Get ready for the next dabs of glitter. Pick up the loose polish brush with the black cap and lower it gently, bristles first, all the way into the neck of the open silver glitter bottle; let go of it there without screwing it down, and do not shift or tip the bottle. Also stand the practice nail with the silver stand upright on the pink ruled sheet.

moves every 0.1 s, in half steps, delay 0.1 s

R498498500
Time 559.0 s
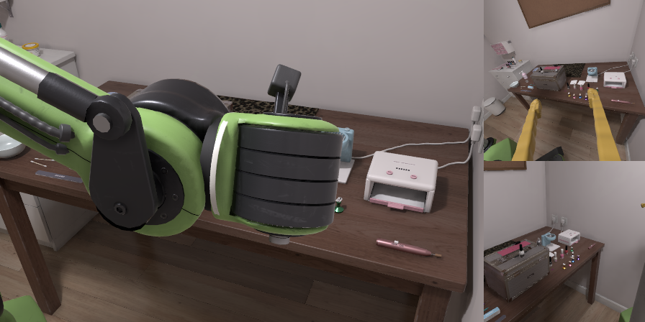C532 R499578378491544589600505507096e374499350

R495500512500498500500
R489506535500496498500
R484512562498492498500
R477516582498488498500
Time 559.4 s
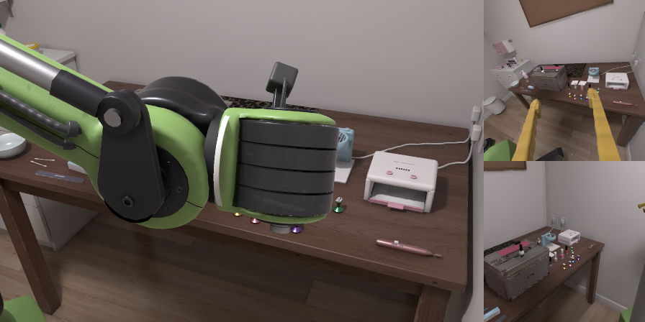C532 R498579383490544589599504510096e374499350

R477520597498484496500
R475522603495482494500
R475522605495482494500
R475520605498484496500
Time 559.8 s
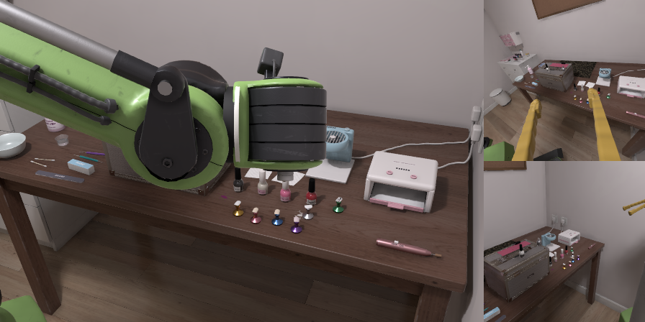C532 R494584404480548586598502522096e374499348

R473520605498484496500
R475522605496482496500
R475522605495482494500
R477520602497482494500
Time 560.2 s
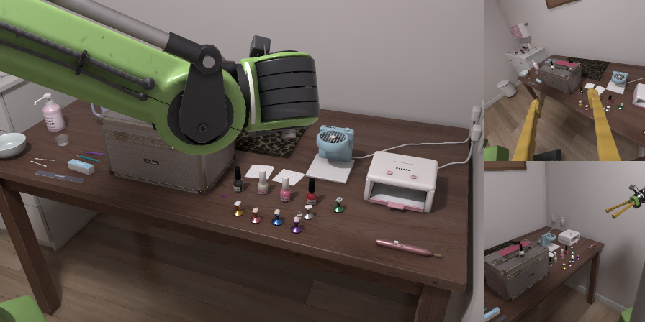C532 R489589427470551581594501534096e378499346

R475520603498482496500
R477522604498482496500
R475522605498482496500
R475520605498482496500
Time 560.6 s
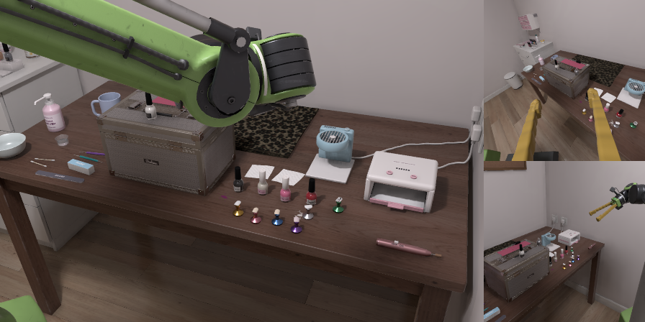C532 R483595452460554574587499549096e391499350

R477520604496482496500
R477522604495482494462
R478524606497482494500
R477524604498484496500
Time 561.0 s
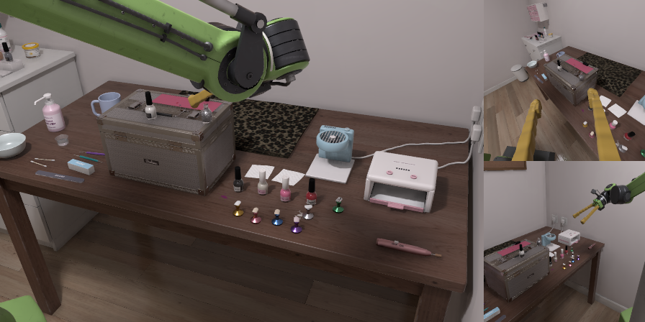C532 R479599472453558567581498559096e399500356

R477524602498484496500
R479522598498484496500
R480522594498484496500
R482524588498484496500
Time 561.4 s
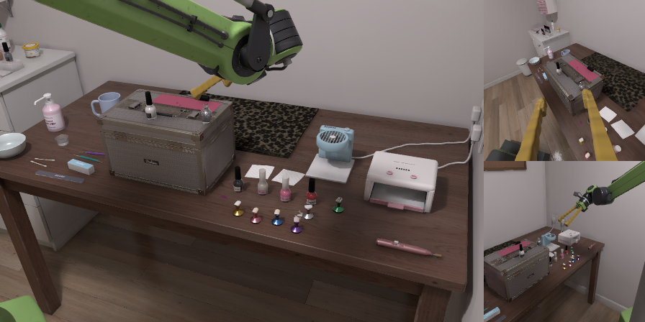C532 R475605493446560559573498569070e410503369

R482522586498486496500
R484522584498486496500
R482522584498486496500
R482524584498486496500
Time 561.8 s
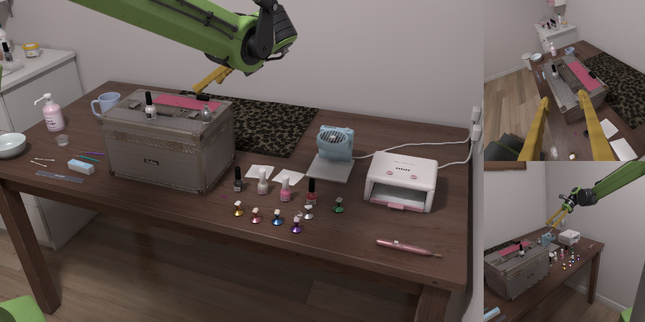C532 R471610511442563551564498577058e418509382

R482524584498486496500
R481524582498486496500
R481524582498486496500
R481524582498486496500
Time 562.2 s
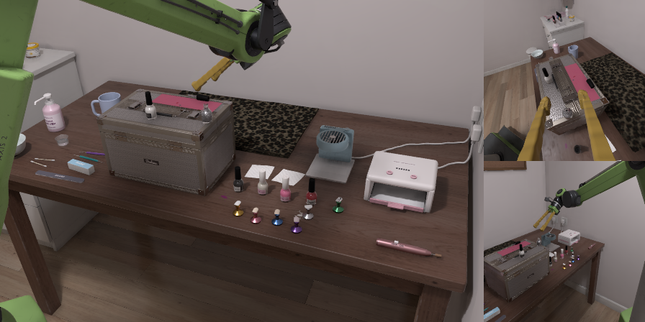C532 R467616529438566542555498583058e424516397

R484526584498486496500
R481526582498486498500
R481528580498486498500
R483528578498488496500
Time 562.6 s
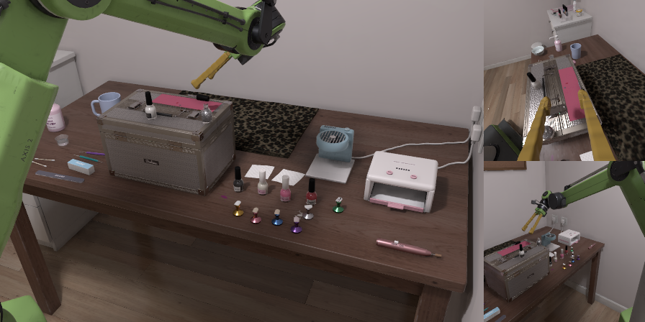C532 R464622547435568533545500589058e429527412

R486522566498492498500
R488516547500496498500
R492508527
hold
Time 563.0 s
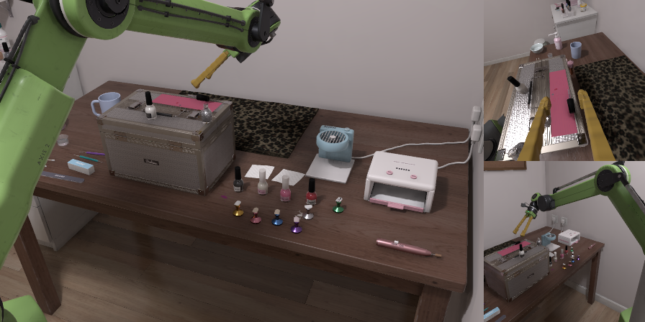C532 R461627560434570528540500592058e431537424

hold
hold
hold
hold
hold
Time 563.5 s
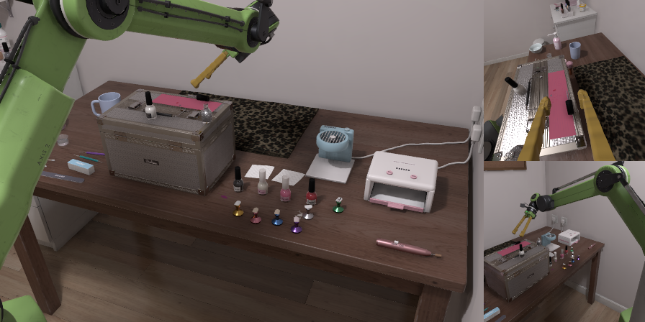C532 R461627560434570529540500591058e431538425

R496496500
hold
hold
hold
R500518502500500500482
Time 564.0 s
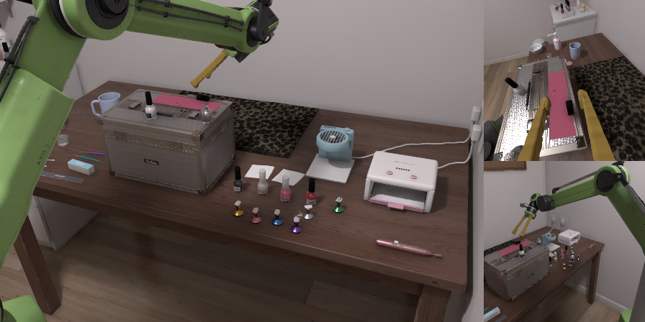C532 R461627560434570529540500591058e431538425

R501540506500498500500
R501554508
R500550504
R498540500
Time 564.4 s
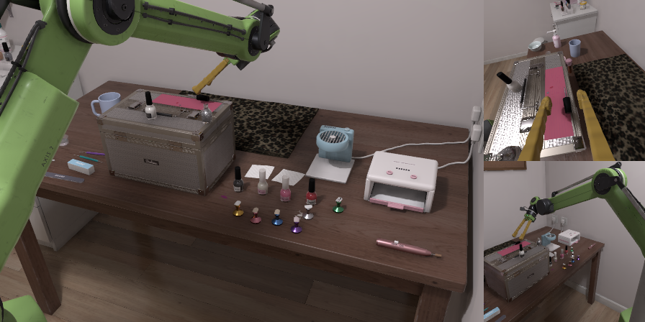C532 R461634562434569529540500592050e433541427

R500530500
R498514500
hold
R498498498500500500460
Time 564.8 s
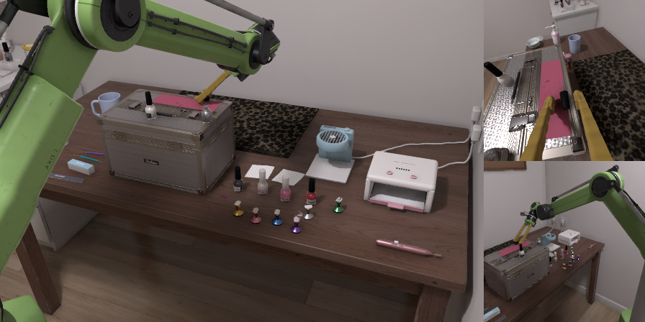C532 R462641562434569529540500592040e434544429

R498498498
hold
hold
R498498500
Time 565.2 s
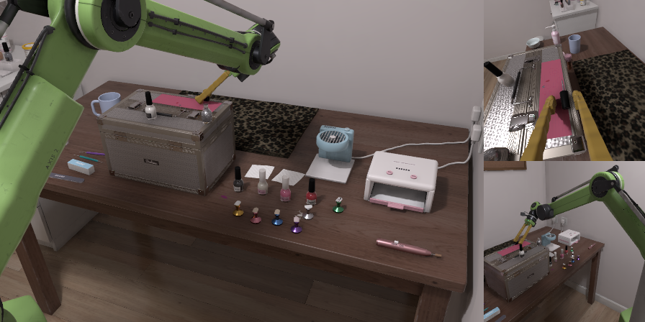C532 R461641562434569529540500592032e434544429

hold
hold
hold
hold
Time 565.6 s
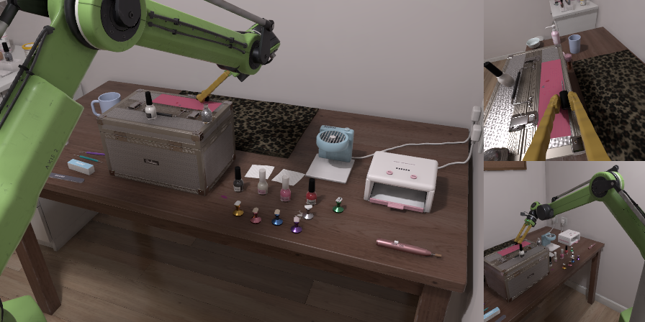C532 R461641562434569529540500592016e434544429

hold
R498478496499498494500
R499460494499496488500
R499452494500492478500
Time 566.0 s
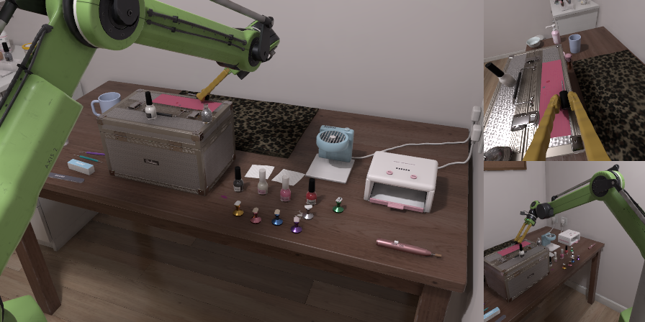C532 R462638561435571528539499592016e434543429

R499458494501490470500
R499460494501488464500
R499460492501488462500
R501462492501488464500
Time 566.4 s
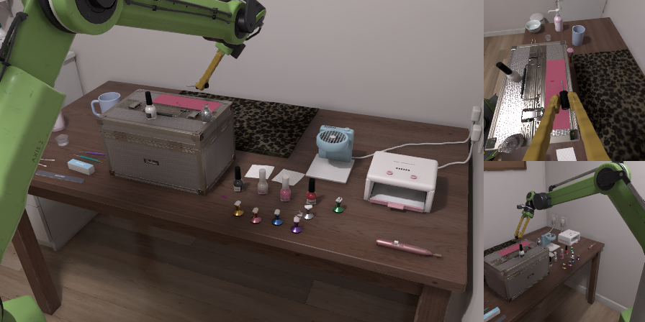C532 R462630560451584523530491595016e427536425

R501462490501488464500
R501462488501488462500
R501462486501488462500
R499460484503488464500
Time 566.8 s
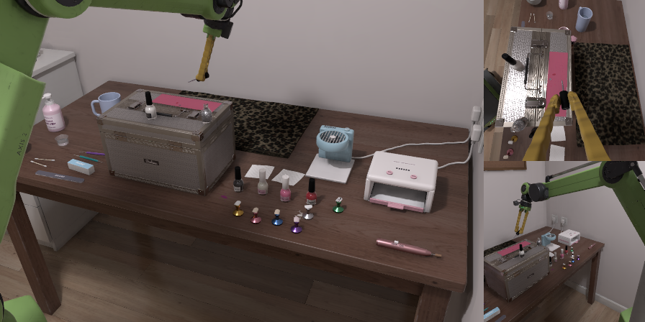C532 R463621557475595520516484597016e417526418

R501462484503488464500
R500462480501488462500
R500464478501488462500
R500468474501488462500
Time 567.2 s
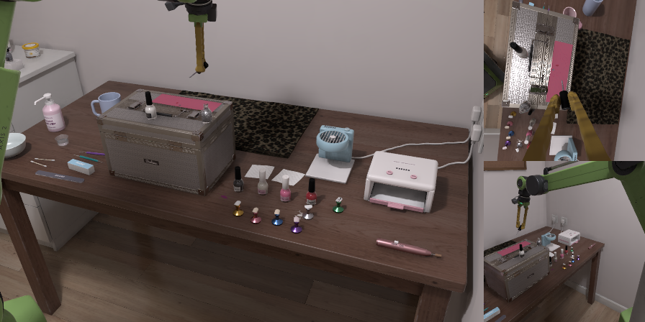C532 R463613553499598520502480598016e409519410

R501470470501488464500
R499474466499488464500
R501480464499488464500
R499488462501488462500
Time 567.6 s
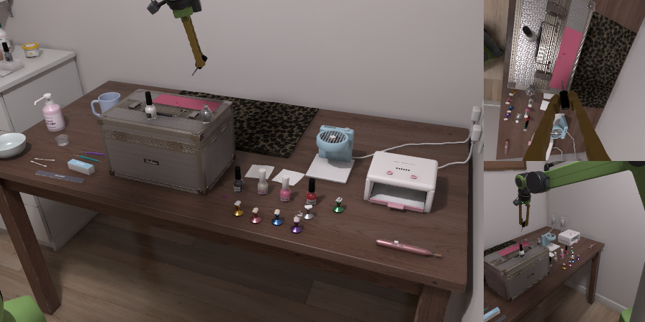C532 R464608548520596521490481598016e404514403

R498492458501490462500
R498496458501490464500
R500498460499488464500
R500502460499488464500
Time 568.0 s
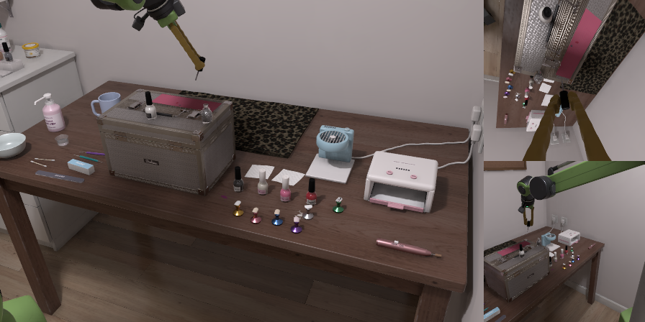C532 R464607539543587525477484596016e397508393

R498504460501488464500
R498506460501488464500
R499510462499488464500
R497516468499490466500
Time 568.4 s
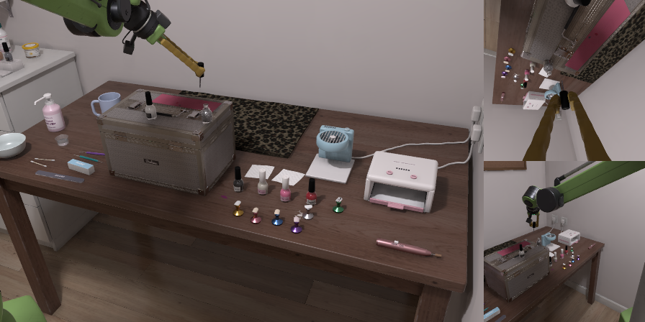C532 R465609531562573530465492593016e393505385

R497518472499492468500
R498522476500494478500
R498524480501496486500
R497514488
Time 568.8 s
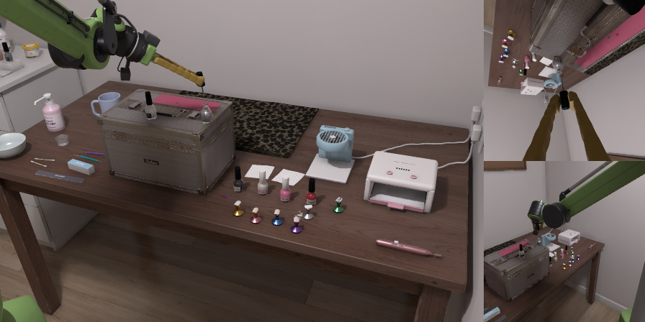C532 R465613526573559534458499591016e391505384

hold
R498498500498500500500
R498498500
hold
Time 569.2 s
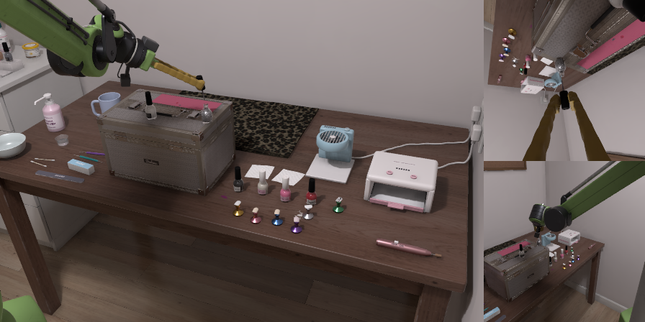C532 R465615525574558534458500591016e391505385

hold
R498504502500498498500
R501508506498496498500
R500512504
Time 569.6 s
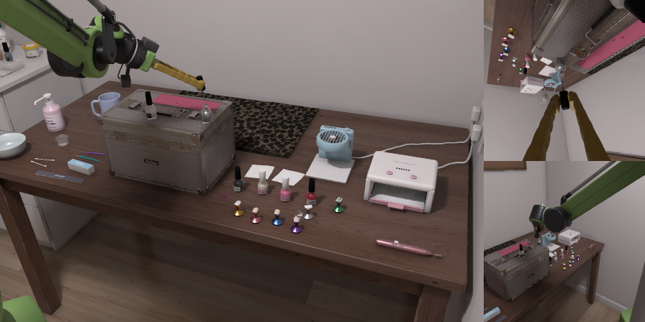C532 R465615525574558535457501590016e391505385

R498516500
R498520500
R498524502
R500524500
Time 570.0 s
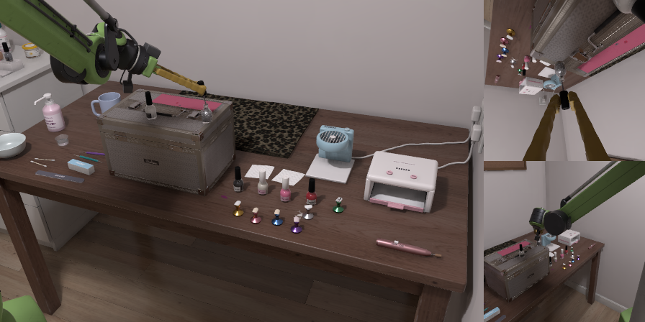C532 R465619526574558535456502590016e392506388

R500524500
R500520500
R498516500
R498510498
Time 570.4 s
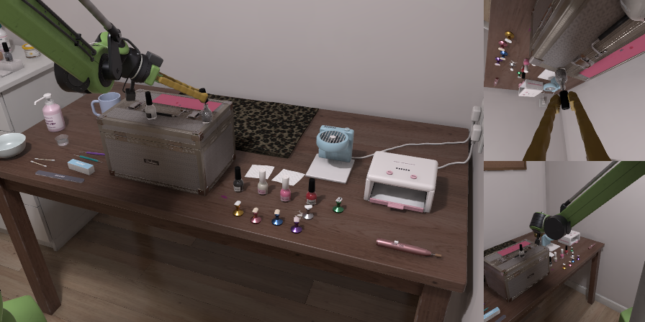C532 R466625526574558535456502590016e393507392

R498508498
R498504500
R498500500
R500500500
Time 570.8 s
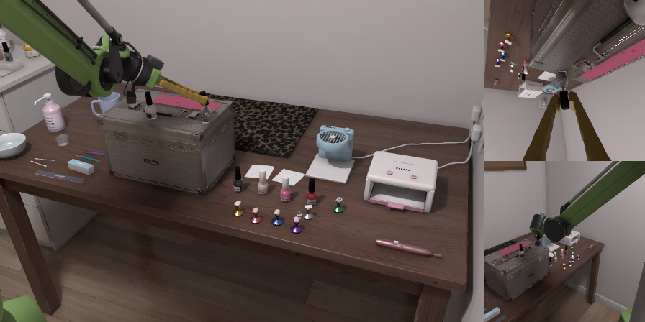C532 R466626526574558535456502590016e393508393

R500500500
R500500500
R500500500
R500500500496500504500
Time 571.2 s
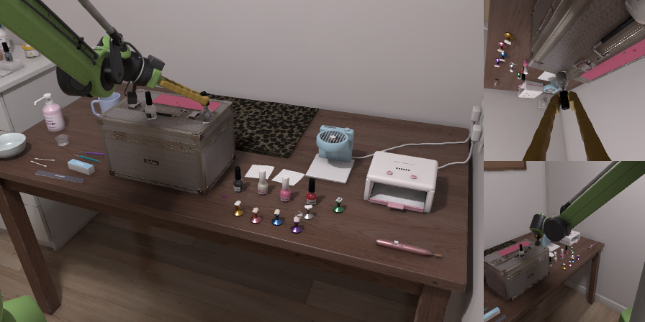C532 R466627526574558535456502590016e393508393

R498500500495500509500
R498498500495500511500
R498498500495500512500
R498500500495500512500
